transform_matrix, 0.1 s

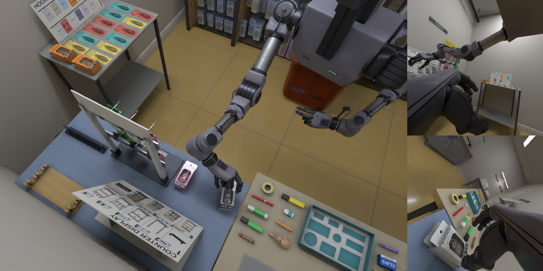R 650 18 95, 34 42 -84, -47 85 24, 66, tips 15 6 124, 24 87 125, 5 87 126, -11 40 66, -27 38 59. L 80 38 53, -16 -87 -47, -76 41 -50, 63, tips 15 -8 124, 24 -86 126, 5 -86 125, -11 -40 66, -27 -38 59. Base. Camera 928 150 1072, -35 -33 -88, -68 73 -1
right matrix: -0.817 -0.468 0.336 0.650 -0.313 0.850 0.423 0.018 -0.483 0.240 -0.842 0.095; gripper: 0.066; thumb: 0.015 0.006 0.124; index: 0.024 0.087 0.125; middle: 0.005 0.087 0.126; ring: -0.011 0.040 0.066; little: -0.027 0.038 0.059
left matrix: -0.630 -0.759 -0.161 0.080 -0.272 0.411 -0.870 0.038 0.727 -0.505 -0.465 0.053; gripper: 0.063; thumb: 0.015 -0.008 0.124; index: 0.024 -0.086 0.126; middle: 0.005 -0.086 0.125; ring: -0.011 -0.040 0.066; little: -0.027 -0.038 0.059
base: 0.000 0.000 0.000

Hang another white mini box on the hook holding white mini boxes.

right matrix: -0.760 -0.551 0.344 0.647 -0.417 0.820 0.392 0.024 -0.498 0.155 -0.853 0.077; index: 0.024 0.088 0.125; middle: 0.005 0.086 0.126
left matrix: -0.630 -0.759 -0.162 0.080 -0.272 0.411 -0.870 0.038 0.727 -0.504 -0.465 0.053; index: 0.024 -0.085 0.126; ring: -0.012 -0.040 0.066
